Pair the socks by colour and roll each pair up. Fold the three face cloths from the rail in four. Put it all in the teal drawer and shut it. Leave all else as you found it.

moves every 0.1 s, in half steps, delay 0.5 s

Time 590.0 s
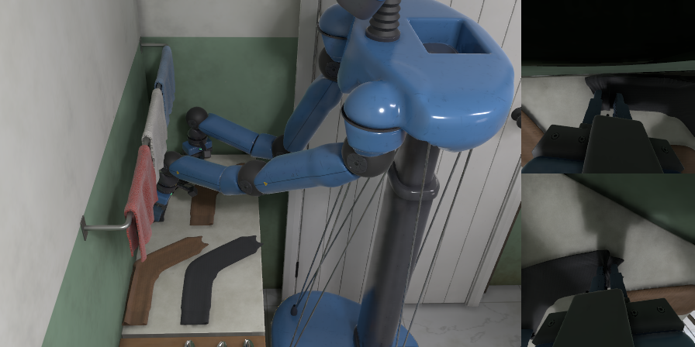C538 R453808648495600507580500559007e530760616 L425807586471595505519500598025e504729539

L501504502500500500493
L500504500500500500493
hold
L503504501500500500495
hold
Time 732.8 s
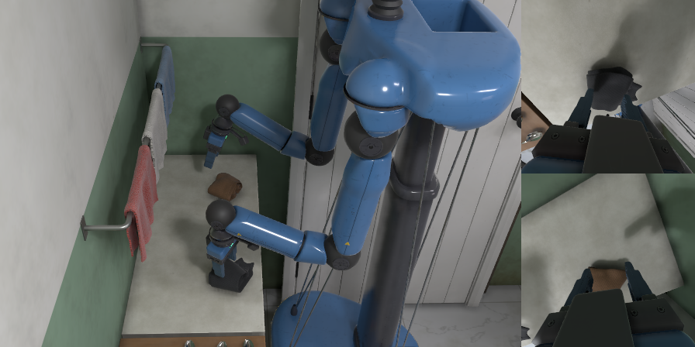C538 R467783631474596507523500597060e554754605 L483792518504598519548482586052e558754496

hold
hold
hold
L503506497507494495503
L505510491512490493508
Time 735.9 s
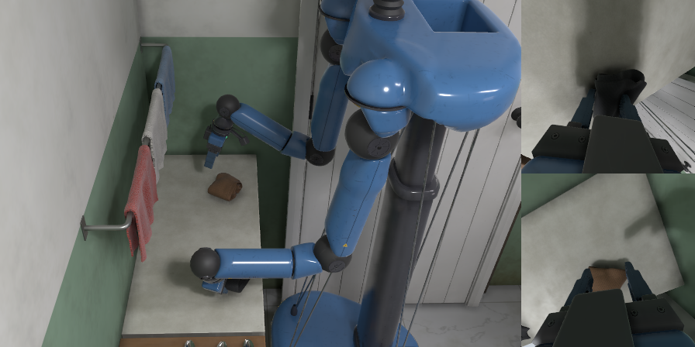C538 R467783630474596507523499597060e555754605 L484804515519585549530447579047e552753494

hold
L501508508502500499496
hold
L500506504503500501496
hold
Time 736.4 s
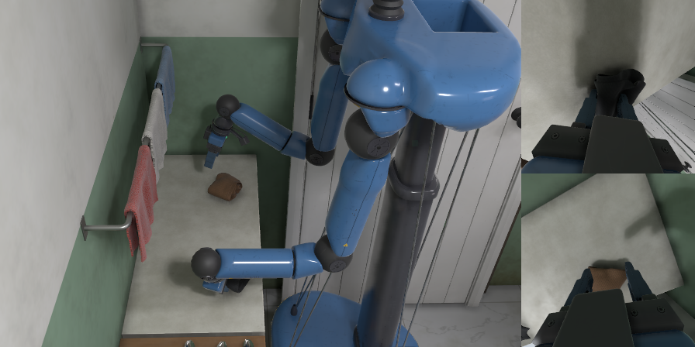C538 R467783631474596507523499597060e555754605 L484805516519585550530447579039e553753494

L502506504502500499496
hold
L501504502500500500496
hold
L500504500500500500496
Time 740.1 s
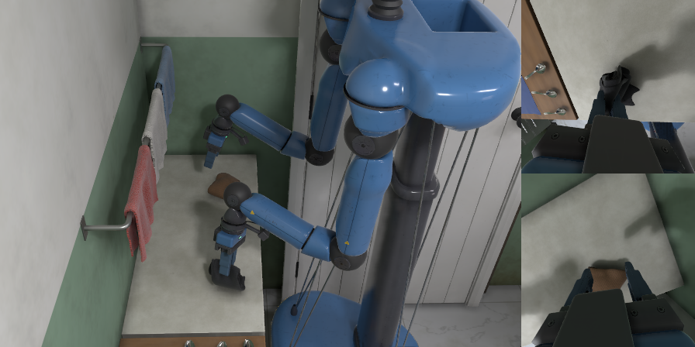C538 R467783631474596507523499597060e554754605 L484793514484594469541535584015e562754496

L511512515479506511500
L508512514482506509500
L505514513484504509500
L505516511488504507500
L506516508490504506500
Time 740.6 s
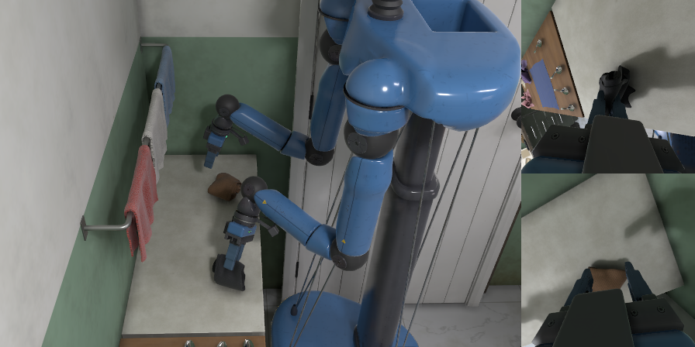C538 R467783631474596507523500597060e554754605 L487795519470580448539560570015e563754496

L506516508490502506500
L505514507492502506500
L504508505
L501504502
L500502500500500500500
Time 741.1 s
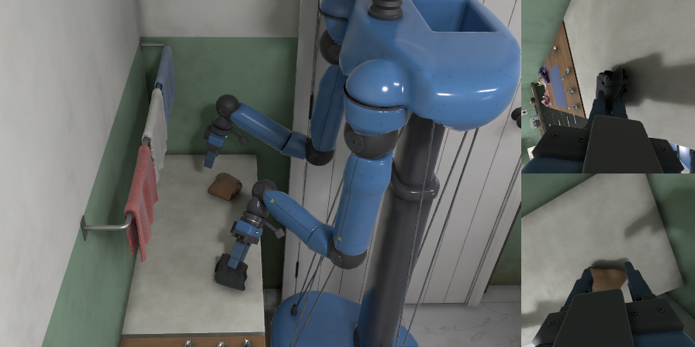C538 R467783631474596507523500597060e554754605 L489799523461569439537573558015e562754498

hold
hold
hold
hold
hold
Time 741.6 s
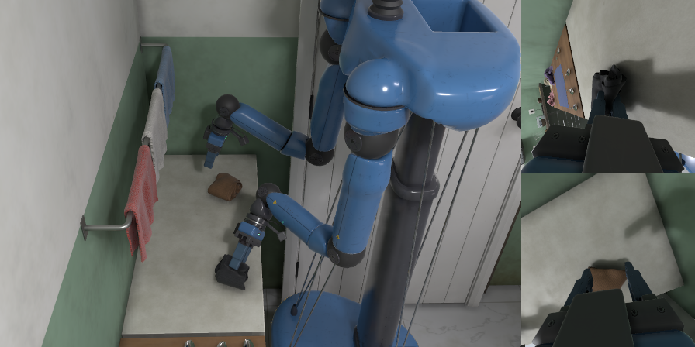C538 R467783631474596507523500597060e554754605 L489801524458564436535577554015e562754499

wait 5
L499498498
L498496496502500499510
L498496496503500497507
L497498497503500497517
L497498497
L499496498502500499511
L503494503506500498500
L506494510510500494504
L511492515512500493500
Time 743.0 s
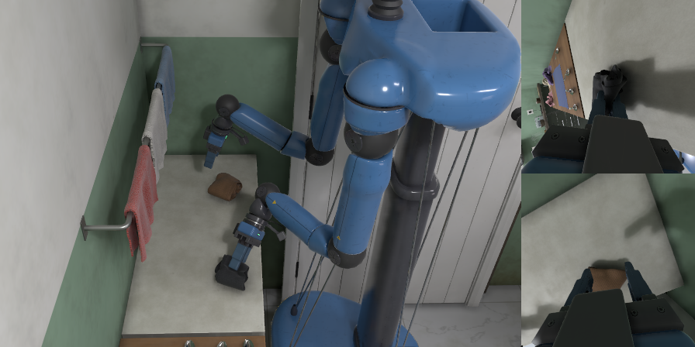C538 R467783631474596507523500597060e554754605 L489801524459566437536575555021e562754498

L511488517513500490500
L511488515515500489500
L505488513518500491504
L504486509520500490500
L503484507520498490500
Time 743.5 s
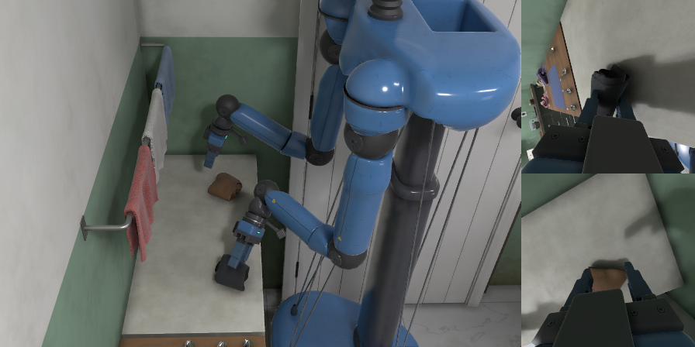C538 R467783631474596507523500597060e554754605 L490800525462571441538571560034e562754497

L502482506522498491500
L500480504526496494505
L500478504526494496500
L500476504527494497500
L501476502525492498500
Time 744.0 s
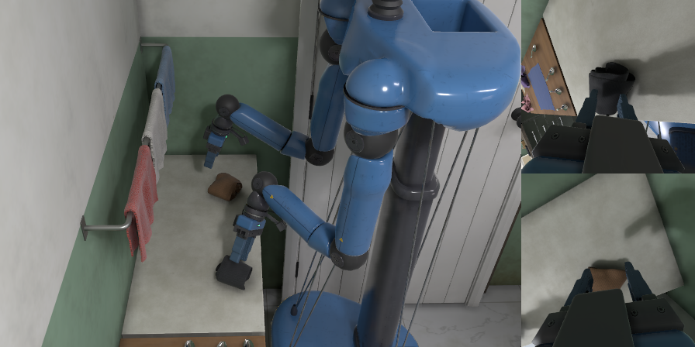C538 R467783631474596507523500597060e554754605 L492796528469583453544556570038e563754497

L500478500524490501503
L494478496523490503500
L486476488523488503500
L477474477522484506500
L468474470521482509500
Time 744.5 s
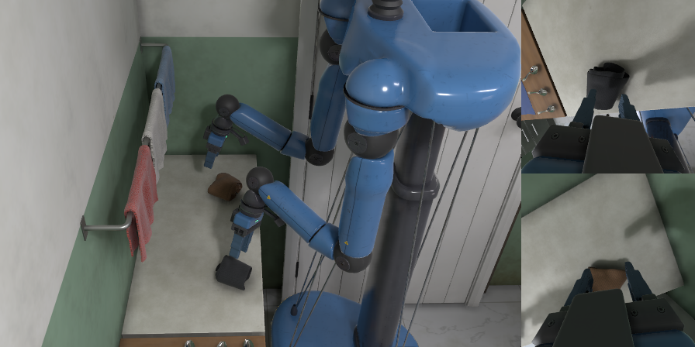C538 R467783631474596507523500597060e554754605 L492790530475593474543535583043e565754494

L461474464519480509500
L458474461519478509503
L456476462517478510500
L459478463514480512504
L467482468511484511500
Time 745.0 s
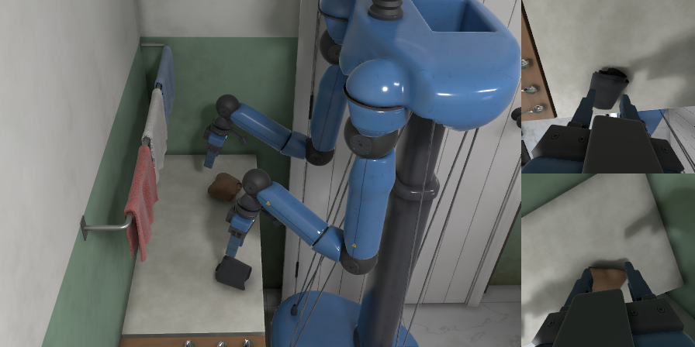C538 R467783631474596507523500597060e554754605 L488784526473596491531517594046e568754493

L475484476510488509500
L486490486504492505500
hold
hold
L500500500500500500500
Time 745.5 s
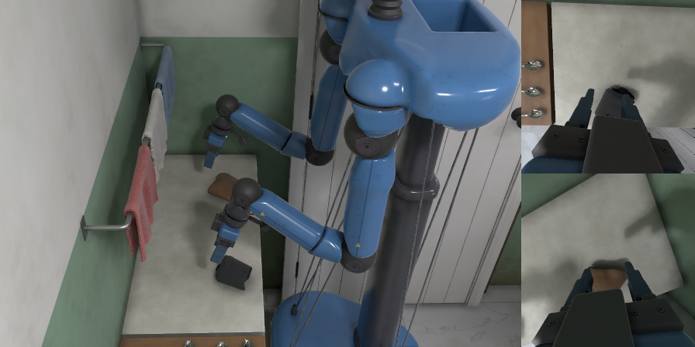C538 R467783631474596507523500597060e554754605 L477777516465594501511503599050e568754494

L500500500 B499500500
B491500500
B476500500
B460500500
B451500500
B450500500
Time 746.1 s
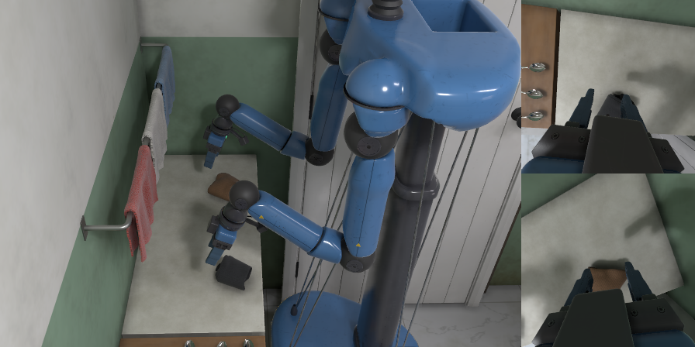C538 R467783631474596507523500597060e554754605 L474776514462593502507500600050e567754495

B458500500
B472500500
B489500500
hold
L489506500
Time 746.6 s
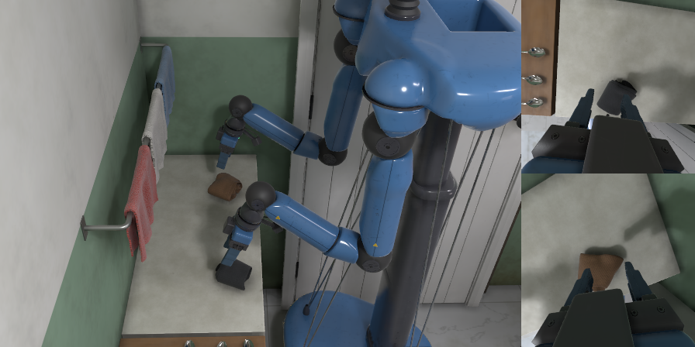C538 R481784631474596507523499597060e569754606 L488776514463593502507500600050e582754495

R498502501500500500500
hold
hold
hold
hold
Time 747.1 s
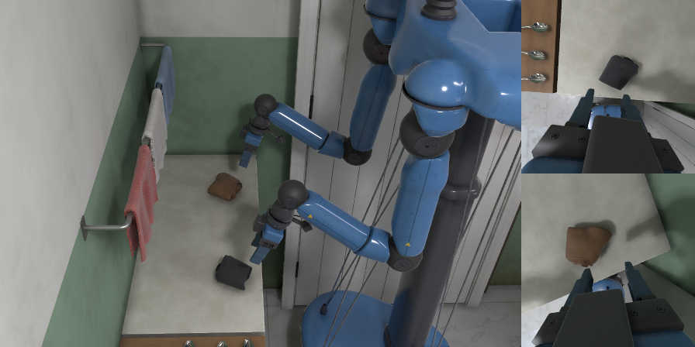C538 R496783631473596507523500597060e583754606 L503776514462592502507500600050e596754495

hold
hold
R492486492503494503500 L493486503497504503500
R487470484506486508497 L485474506494508507500
R482460477508482510500 L478466509494512507500
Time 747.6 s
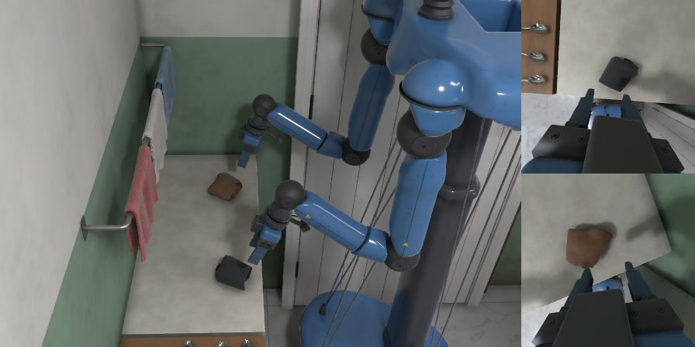C538 R495783632473596507523500597060e583754606 L503776514462593502507500600050e595754495

R477458475508480510500 L474464511493512509497
R471454473509478511500 L470458512491514510500
R471450471510476513496 L469454513491514510500
R472444468512474514500 L465452515492516512500
R471442467512474514497 L465450515490518513500
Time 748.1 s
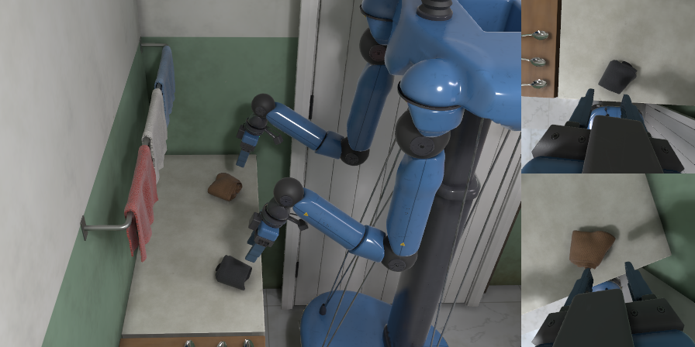C538 R493781630470595508519498598060e582754606 L500773515460592502510502600050e594754496

R468442465512472514500 L465448515490518513500
R467440466512472514497 L463448515490516513500
R467440466512472514500 L461448516490516513500
R467442466512472514500 L461448516488518514500
R467444468512472514500 L463448515488518514500
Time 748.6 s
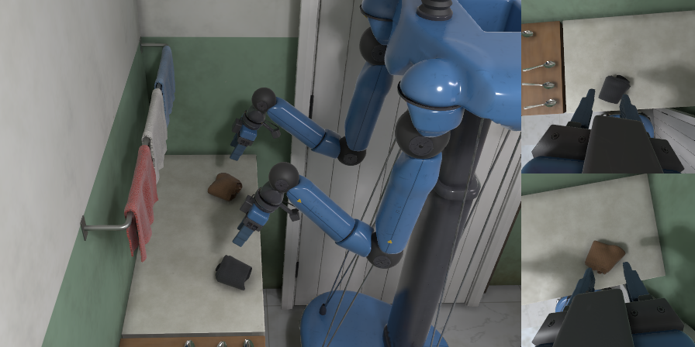C538 R486767622458590509498489599053e579753606 L492762518452588501522511597047e585754498

R468442470511472517500 L465448515488518514497
R471446471511474515500 L467452514488518512500
R472450475512476514497 L469454515488516512500
R473452477512478514500 L469456515486516514500
R473452477514480514500 L469456515485516515500
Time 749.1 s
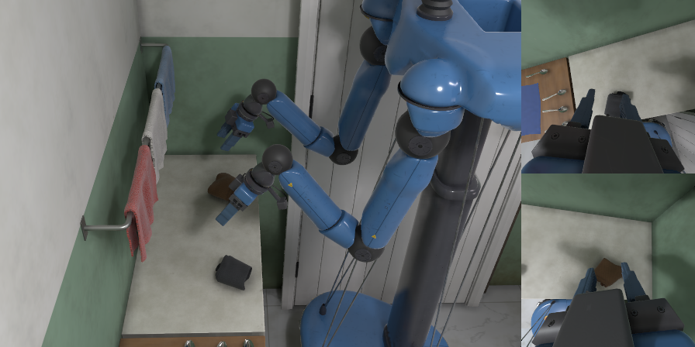C538 R477751613444583507474475593047e572752605 L482748523442581501536525590047e573752503

R473452477517480515500 L470456517482514514500
R472452479519480516500 L470454517480514515500
R472452479520482518500 L468454517479514517500
R472452479523484519500 L468454517477514518500
R471452477525484520500 L467454516475514519500
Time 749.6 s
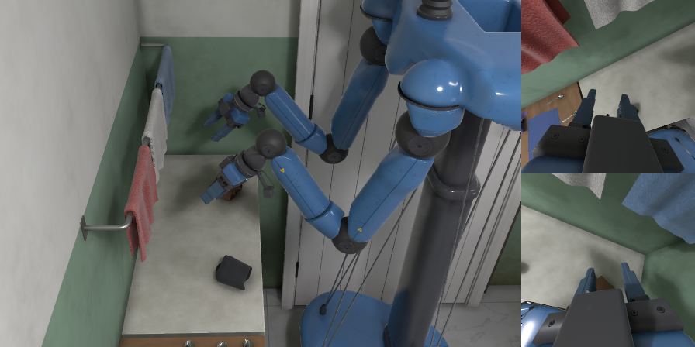C538 R469737605432574501458460581047e565751604 L473734527433574502546540579044e564749507

R471452477525484520500 L468456517473514520500
R472452479525484520500 L470456517473514520500
R473452481528486521500 L470456517473512520500
R475456480528486521500 L470456517473512520500
R475456482525486520500 L472458516473512520500
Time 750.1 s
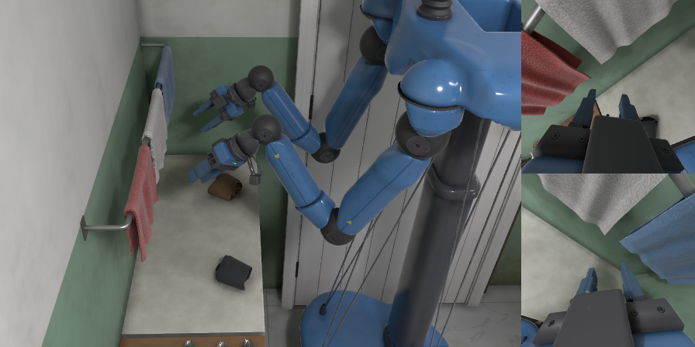C538 R461724599422562501453439564044e558749602 L464722531422563498548561563044e557746511

R475458482525488520500 L472460516473512520500
R476460484525488520500 L474462515475512519500
R479464485525488518500 L476464514477510518500
R481466484521490515500 L477466514479510517497
R481468486519490514500 L479468513480510515500
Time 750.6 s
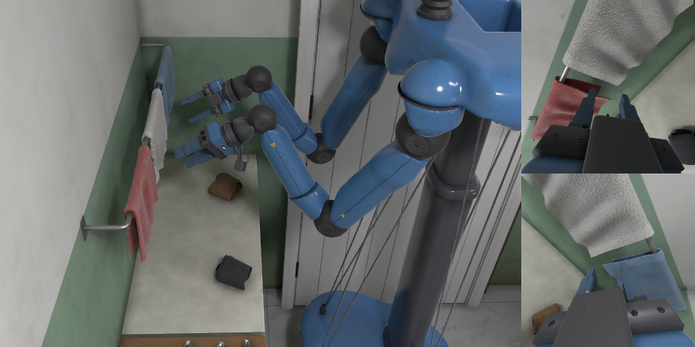C538 R453711593411546503459417538044e554747599 L455710536412547495542582539044e553743516

R484470487517490515497 L482472509482508514500
R485474491515492511500 L484476509486508512500
R488480492512494508500 L488482507489506509500
R494488496507496506500 L493488503493504505500
hold
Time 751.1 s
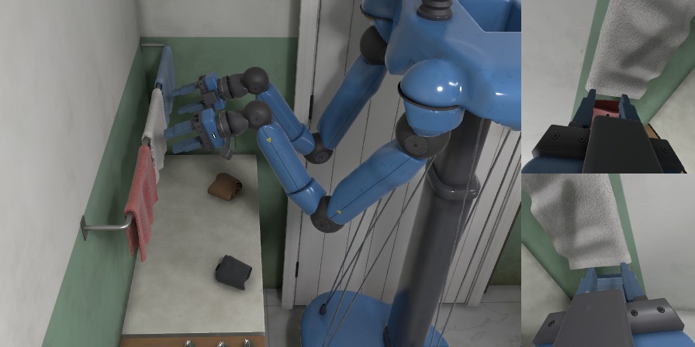C538 R447700589405530502471405513044e552746597 L448700540405530495529595514044e551742518

hold
hold
hold
hold
R493502499 L492502501
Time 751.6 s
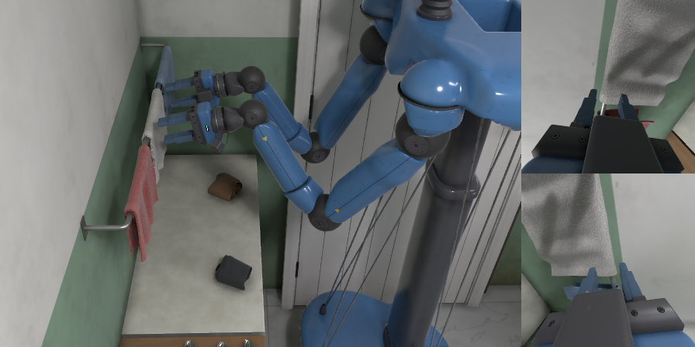C538 R443695586402521498479402500041e550745597 L444694542402521498521598500041e550741518

R484504498500500500503 L485504500
R478504498 L478506498
R474506500 L474506500500500500503
R474506500 L474506500
R474506500 L476506499
R478506500 L478506500
R485504500500500500497 L483504501500500500497
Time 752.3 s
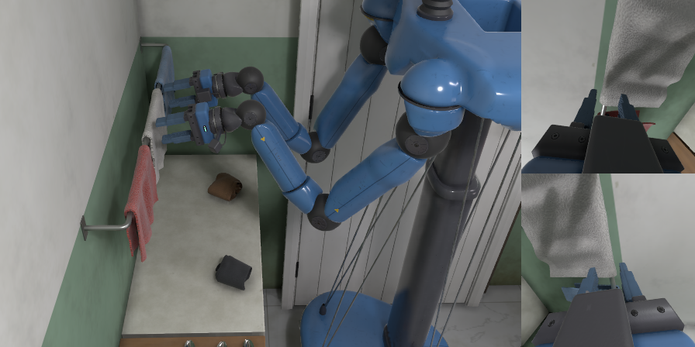C538 R442695586402521498479402500041e549744597 L443695542402521498521598500041e549740518

R491500499 L491500499
hold
R500498500 L500496500500500500497
R502496499
R502496499500500500497 L500496500500500500497
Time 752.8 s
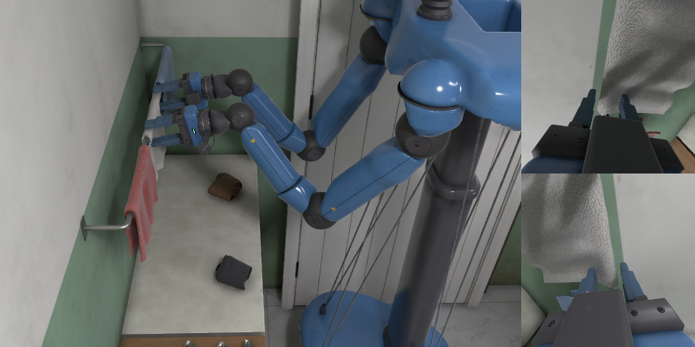C538 R435697586402521498479402500044e546743597 L436697542402521498521598500044e546739518

R500496500
R500498500500500500497 L500496500500500500497
R500498500
R500498500500500500497 L502498499500500500497
hold
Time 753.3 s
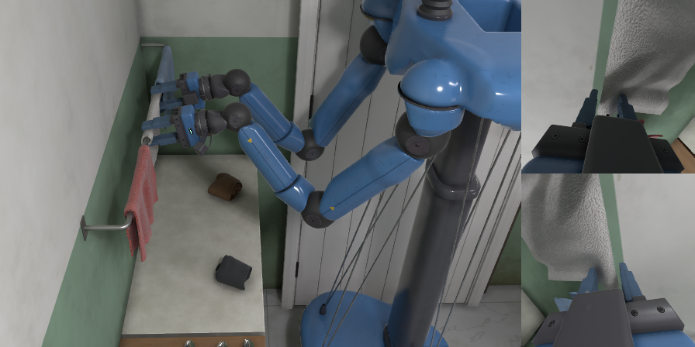C538 R433697586402521498479402500041e545742597 L434697542402521498521598500038e545738518

R500498500500500500497 L500500500500500500497
hold
R502500499500500500497 L500498500500500500497
hold
R500500500500500500497 L502498499500500500497
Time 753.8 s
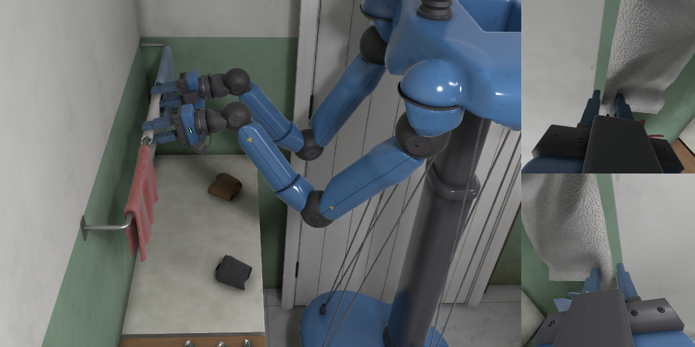C538 R433696586402521498479402500032e545742596 L434696542402521498521598500029e545738518

hold
R500498500500500500497 L500498500501500502497
hold
R502498499501500502497 L500498500500500500497
hold
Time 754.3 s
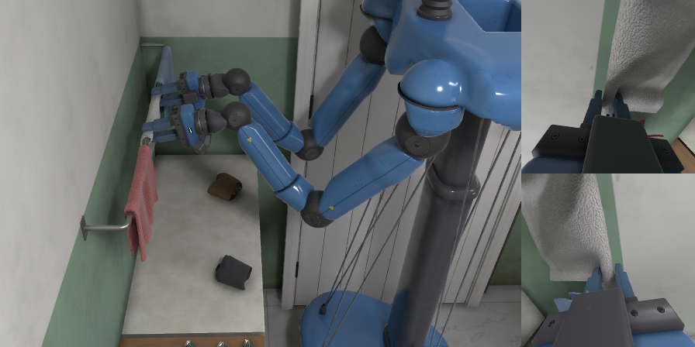C538 R433696586402521498479402500026e545742596 L434696542402521498521598500024e545738518

R500496500500500500497
hold
hold
hold
hold
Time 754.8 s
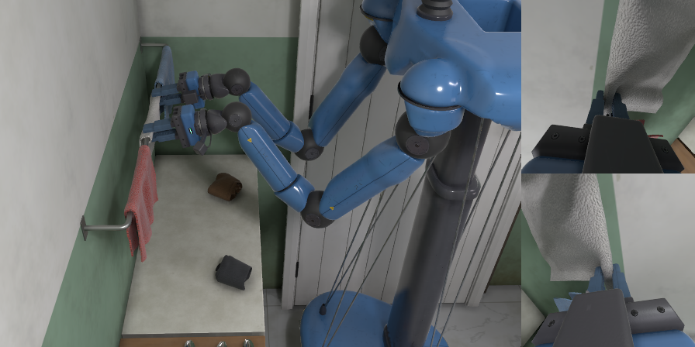C538 R433696586402521498479402499019e545742596 L434696542402521498521598500018e545738518

hold
hold
R503494501
hold
hold
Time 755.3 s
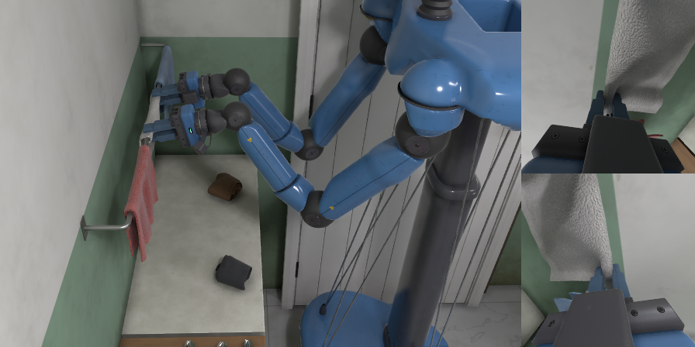C538 R433696586402521498479402499018e544742596 L434696542402521498521598500018e545738518

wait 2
R504494500 L504498500
R506494500 L506498500
R509494501 L509498501
R511494500 L511496500
R513492501 L513496501
R515492500 L513496501
R515492500 L513496501
R514494498 L513496501
R513494499 L511496500
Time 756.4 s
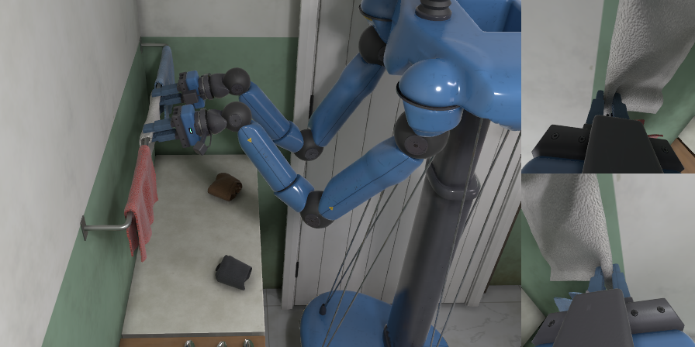C538 R433696586402522498478402499018e545742596 L434696542402521498521598500018e545738518

R511494500 L511496500
R506496500501500502497 L508496499
R504500498 L504498500500500500497
R502502499 L503500501
R504502500 L504500500
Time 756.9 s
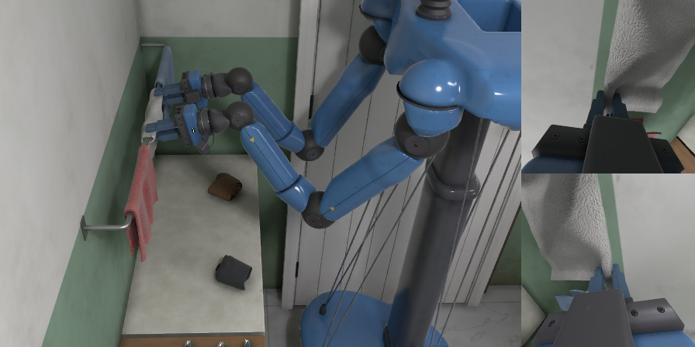C538 R435696586402522498478402499018e546743596 L436696542402521498521598500018e546739518

R507500501500500500497 L506498500
R506498500 L508496499501500502497
R508498499500500500497 L508498499
R509498501 L508500499500500500497
R509498501 L509498501
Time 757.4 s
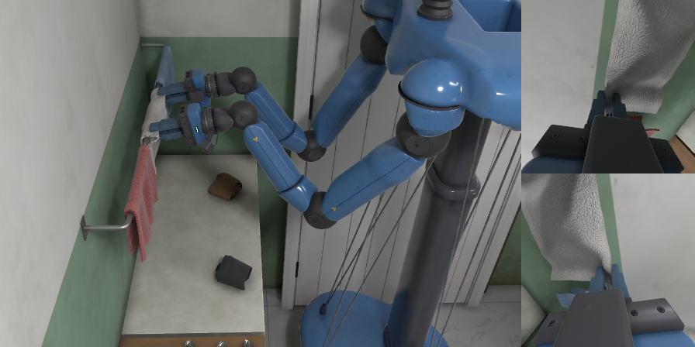C538 R437695586402520498480402499014e546743596 L438695542402521498521598500016e547739518

R509498501 L509498501
R509498501 L509496501
R509498501 L509496501
R506498500
hold
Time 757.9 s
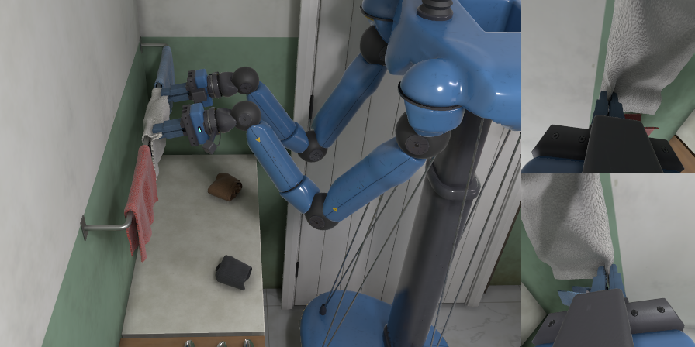C538 R439695586402520498480402499010e547744597 L440695542402521498521598501007e548740518

hold
hold
hold
L502498499
R502500499
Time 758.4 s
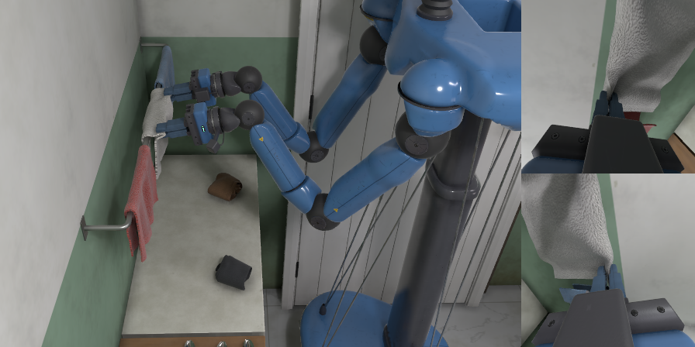C538 R441694586402520498480402499010e548744597 L442695542402521498521598501007e549740518

L503498501
hold
R501500502
hold
hold
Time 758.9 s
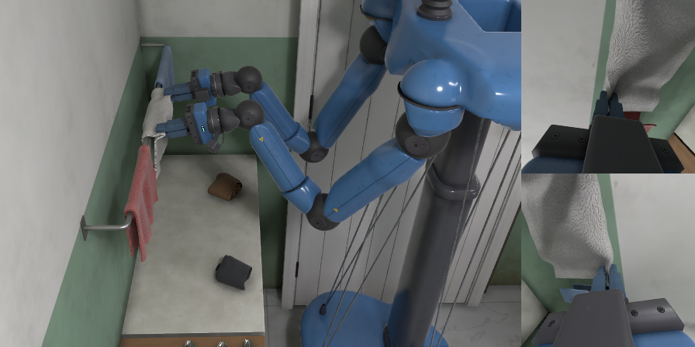C538 R441694586402521498479402499010e548744597 L442695542402521498521598501007e549740518

hold
hold
hold
hold
hold
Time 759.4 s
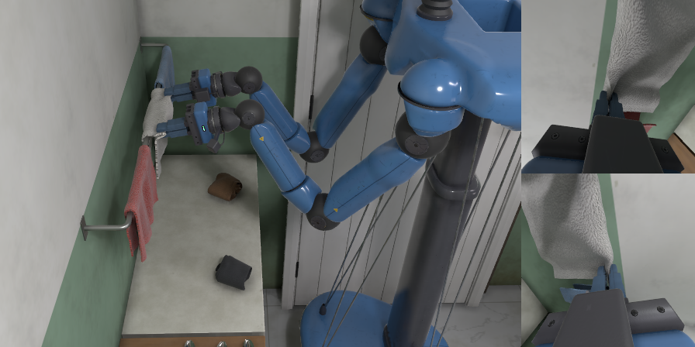C538 R441694587402521498479402499010e549744597 L442694542402521498521598501007e549740518

hold
hold
hold
hold
hold
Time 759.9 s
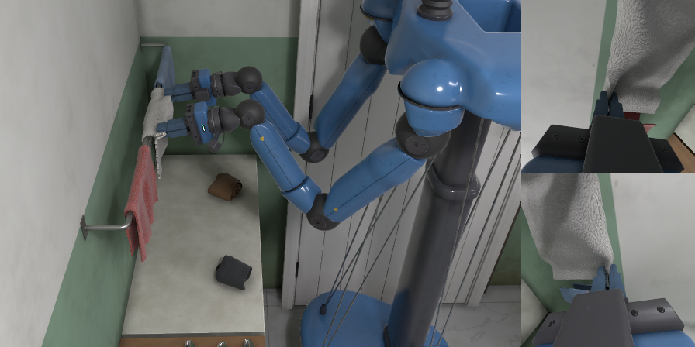C538 R441694587402520498480402499010e549744597 L442694542402521498521598501007e549740518

hold
hold
hold
hold
hold
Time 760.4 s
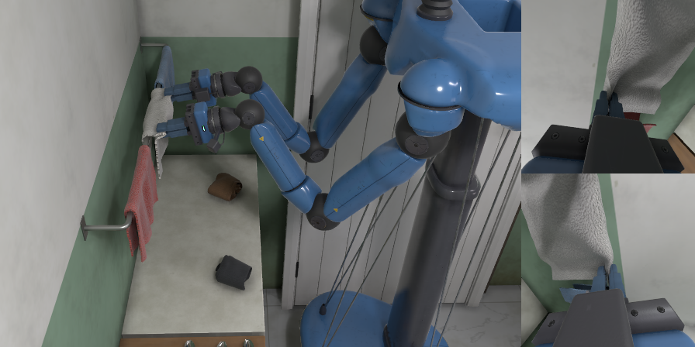C538 R441694587402520498480402499010e549744597 L442694542402521498521598501007e549740518

hold
hold
R500500500500500500497 L502498499500500500497
R500500500500500500505
L500500500
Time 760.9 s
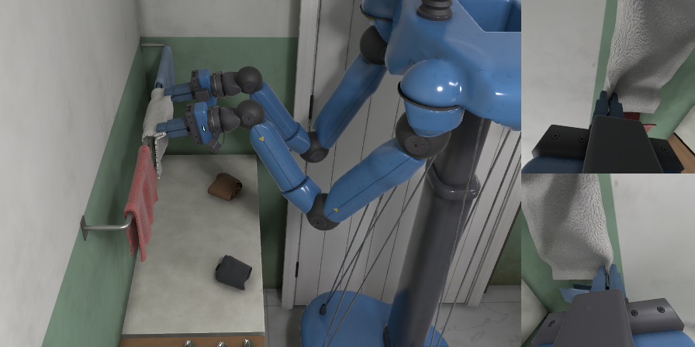C538 R441694587402520498480402499010e549744597 L442694542402521498521598501007e549740518

R502498499499500498505 L500500500500500500505
L500500500500500500505
hold
hold
hold
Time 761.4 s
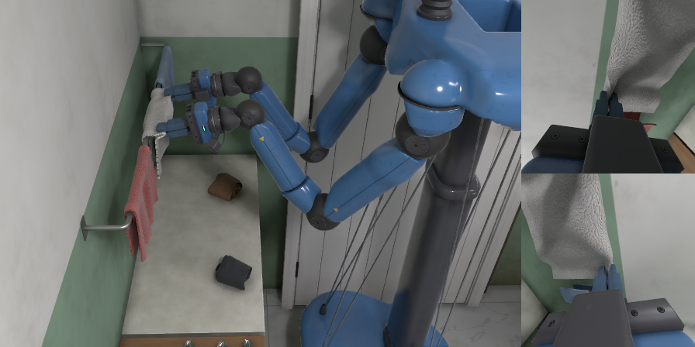C538 R441695587402520498480402499007e549744597 L442694542402521498521598501006e549740518

hold
hold
hold
hold
hold
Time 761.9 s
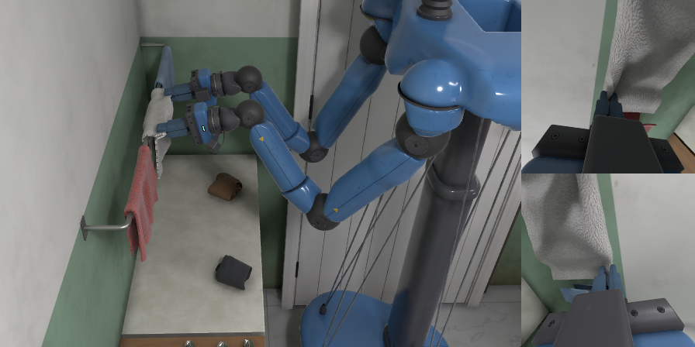C538 R441694586402521498479402499007e548744597 L442695542402521498521598501006e549740518

L502498499
R509494501499500498500 L511492500499500498500
R520488501500500496500 L520486501500500494500
R526482500501500491500 L527482502501500491500
R530480500500500489500 L529482501501500491500
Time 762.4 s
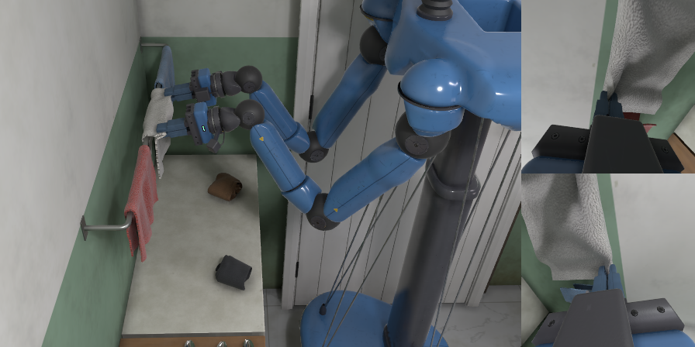C538 R441694586402521498479402499007e548744597 L442695542402521498521598501006e549740518

R530484500500500489500 L530484500500500489500
R530488500500500489500 L532488500500500489500
R532494500500500489500 L532494500500500489500
R533498501501500487500 L533498501499500487500
R535500501501500487500 L533500501501500487500
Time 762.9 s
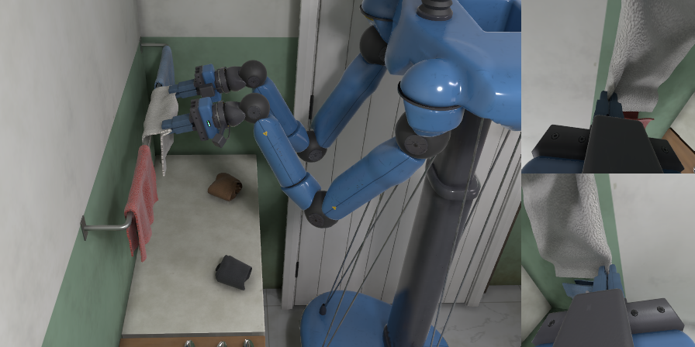C538 R446692587403525498475403499007e547743596 L447692542403525498525597501006e548739520

R535502501499500487500 L535502501501498487500
R535504501499500487500 L535502501501500487500
R532502500501500487500 L533502501500500485500
R528502499501500487500 L528504499500500485500
R524504501501500487500 L525506498499500487500
